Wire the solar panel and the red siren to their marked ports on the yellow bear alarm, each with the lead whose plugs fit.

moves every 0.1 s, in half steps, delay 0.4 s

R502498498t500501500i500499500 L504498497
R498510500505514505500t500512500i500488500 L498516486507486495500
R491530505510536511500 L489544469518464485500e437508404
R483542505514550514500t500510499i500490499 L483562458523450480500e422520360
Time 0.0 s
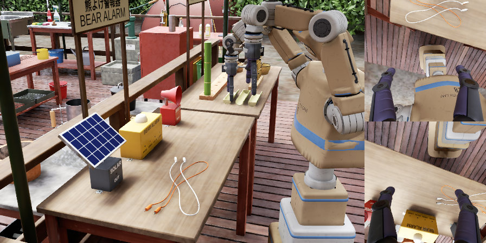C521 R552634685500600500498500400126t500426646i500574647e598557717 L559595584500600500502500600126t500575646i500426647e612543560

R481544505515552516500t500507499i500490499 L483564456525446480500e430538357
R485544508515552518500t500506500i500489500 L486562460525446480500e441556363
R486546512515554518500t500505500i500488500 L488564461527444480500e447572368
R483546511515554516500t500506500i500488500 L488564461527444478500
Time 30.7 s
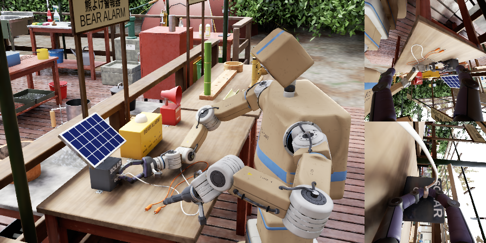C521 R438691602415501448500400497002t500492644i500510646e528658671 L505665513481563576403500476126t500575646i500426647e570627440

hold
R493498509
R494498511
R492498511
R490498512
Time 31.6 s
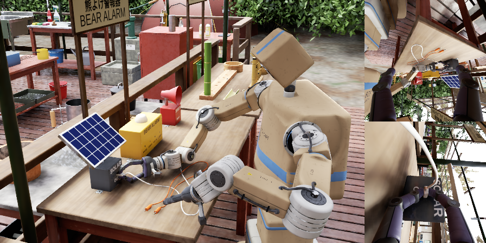C521 R437691602415501448500400497002t500492644i500510646e528658671 L505665513481563576403500476126t500575646i500426647e570627440

R492498511500502500500
hold
hold
R495498509
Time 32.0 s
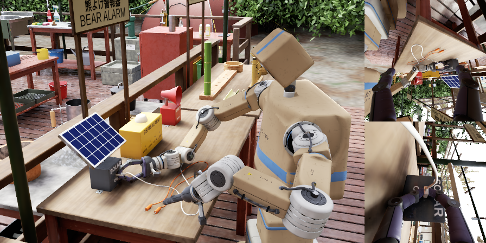C521 R437691602415501448500400497002t500492644i500510646e528658671 L506665513481563576403500476126t500575646i500426647e570627440

R499498506
R503498504
R506496501
R506498501
R506498501
hold
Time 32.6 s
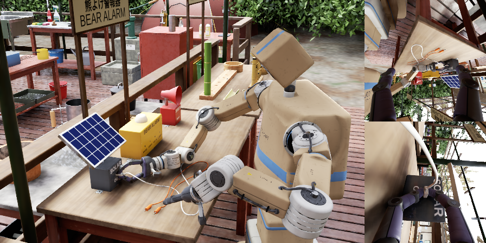C521 R437691602414501448501400497002t500491645i500510646e528658671 L505665513482563576403500476126t500575646i500426647e570627440

hold
R502496502500500500500
hold
hold
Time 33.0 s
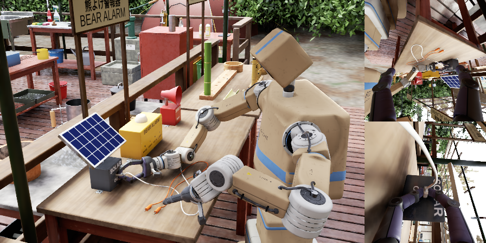C521 R437691602414501449501400497002t500491645i500509646e528658671 L505665513482563576403500476126t500575646i500426647e570627440

hold
R504496501508500497500t500527484i500459470
R506496501517500495500t500512494i500480490
R506496501514498496500t500499500i500501500
Rt500498500i500503500
Rt500496500i500504500
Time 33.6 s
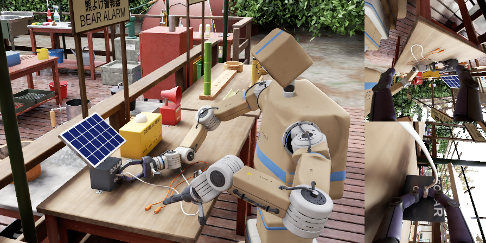C521 R437691602414504449499400493002t500491645i500509646e527656672 L505665513482563576403500476126t500575646i500426647e570627440

R507496503t500495500i500505500
R520494511500502500500t500495500i500505500
R535488519500502498500i500503500
R543476516503504493500
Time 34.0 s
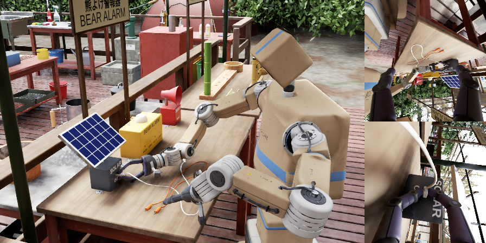C521 R438691602415508448498401489009t500487646i500513646e527654674 L505665513482563576403500476126t500575646i500426647e570627439

R546462507508508489500
R548448497511512482500e493440531
R547438489514512476500e487430522
R544438485514512476500e488434514
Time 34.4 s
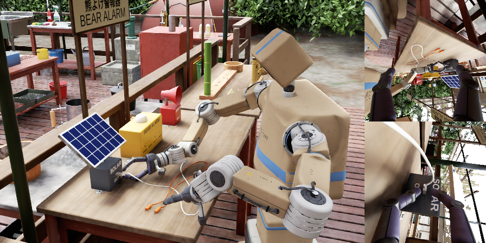C521 R444689605414510450495401488018t500483646i500517646e528651680 L505665513482563576403500476126t500575646i500426647e570627440

R540442486513512478500
R531450491512512484500
R516470498
hold
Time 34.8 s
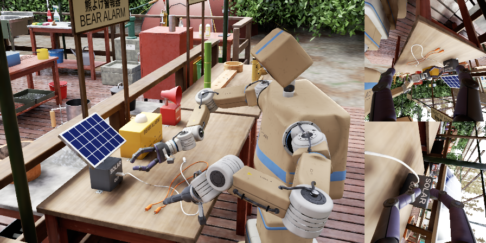C521 R454678603413528460479405479018t500482646i500517646e527638686 L505665513482563576403500476126t500575646i500426647e570627440

hold
hold
hold
Rt500498501i500502501
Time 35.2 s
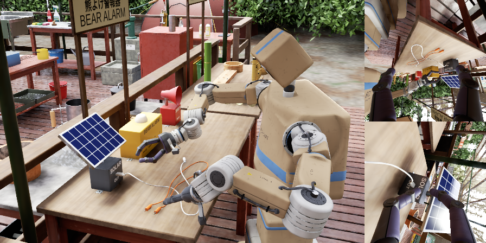C521 R458672602413536466471407475018t500482646i500517646e525633685 L505665513482563576403500476126t500575646i500426647e570627440

Rt500487504i500513504
Rt500469506i500533505
Rt500454501i500547501
Rt500458496i500543496
Rt500473494
hold
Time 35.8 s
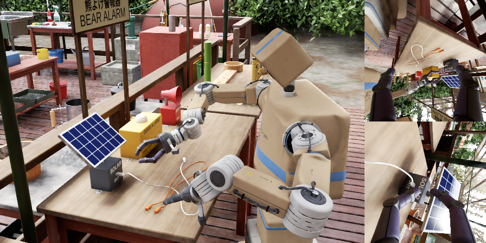C521 R457672602413536466471408475047t500468650i500531650e525633685 L505665513482563576403500476126t500575646i500426647e570627440

hold
Rt500499500
R508498511504498497500t500508501i500493500
R531504542517494493500t500514500i500488500
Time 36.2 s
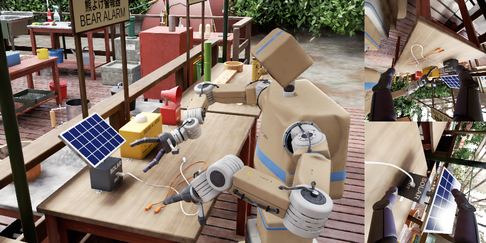C521 R457672602413536466471408475126t500426646i500571647e525633685 L505665513482563576403500476126t500575646i500426647e570627440

R553510571531490491500i500489500e528468548
R561514584537488488500t500509499i500489499e530458550
R561516582536488486500t500506500i500489500e528456540
R559518578536492482500t500505500i500489500e518452524
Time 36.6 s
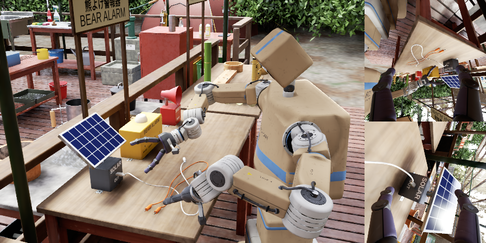C521 R459672603414539466470409473123t500429647i500569647e527632688 L505665513482563576403500476126t500575646i500426647e570627440

R553518571531502479500t500506500i500488499e499448496
R546520562527514476500t500507500i500488495e472436464
R541520554524526472500t500508500i500488490e457422430
R536518549522536470500t500508500i500487486e454414410
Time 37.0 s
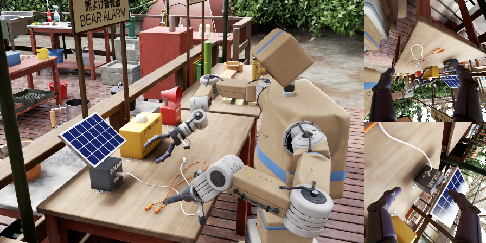C521 R473676622422556472465424445093t500443646i500552647e533623698 L505665513482563576403500476126t500575646i500426647e570627440

R534516549521540468500t500508497i500489489e465414404
R534518549521542468500t500508494i500490494e476428411
R534518547521540468500t500508490i500491498e486444419
R533518545521540468500t500512487i500494499e489456431
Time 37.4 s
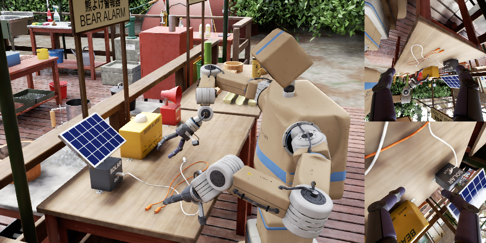C521 R481681633430571490447440440070t500451646i500537639e527608687 L505665514482563576403500476126t500575646i500426647e570627440

R534520547519540467500t500511490i500494499e494468432
R534520547519540469500t500508495e493478440
R531520544517538469500t500505498i500497500e490498451
R531520544517538469500t500505499
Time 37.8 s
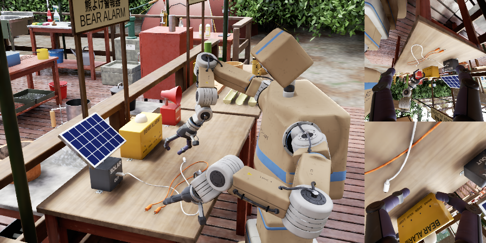C521 R489686644449584520420463452046t500462638i500525631e524595671 L505665513481563576403500476126t500575646i500426647e570627440

R528518540516534473500t500506500e485522466
R520510525510520484500t500505500i500497499e491508471
R510502511503508493500t500508497i500490495e498500484
Rt500501499i500496498e499502492
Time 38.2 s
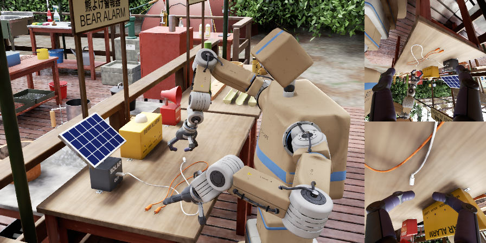C521 R496691655479588543404489475031t500473630i500520630e522594661 L505665513481563576403500476126t500575646i500426647e570627440

Rt500505498i500491496
Rt500498502i500506503
hold
R502504502t500496502i500509504
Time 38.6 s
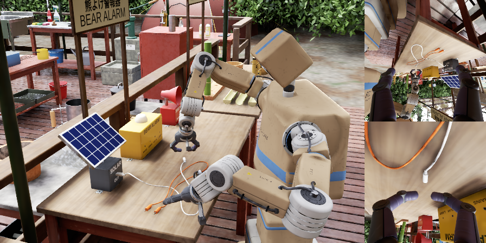C521 R500693659495587550401501488017t500481628i500515628e521594657 L505665513481563576403500476126t500575646i500426647e570627440

R500524502500498502500i500505501
R498544502
R500544502
R500536502500498500500
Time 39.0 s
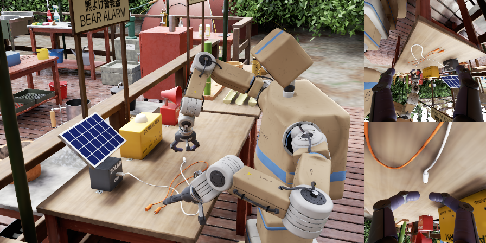C521 R500693659494587550401501488021t500480630i500518630e521594657 L505665513482563576403500476126t500575646i500426647e570627440

R502528502
R502520502
R502510502
hold
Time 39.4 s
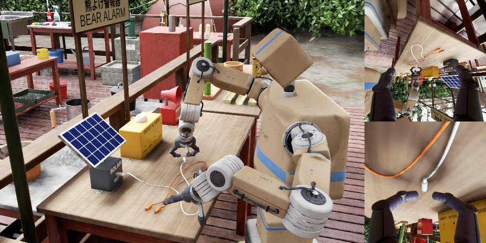C521 R499702659494586550401500487026t500478630i500521630e518602656 L505665513482563576403500476126t500575646i500426647e570627440

R502504502i500500501
hold
Rt500506501i500496501
Rt500505501
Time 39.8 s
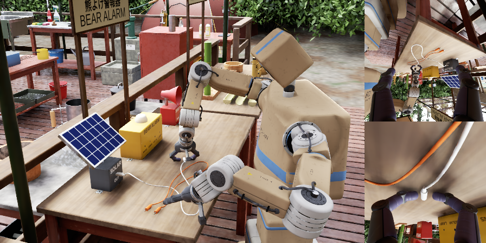C521 R499705659493586550401500486026t500479629i500521630e518604655 L506665513481563576403500476126t500575646i500426647e570627440

R502502502i500496501
Rt500502501i500496501
Ri500496501
Rt500502501i500496501
Rt500503500i500495500
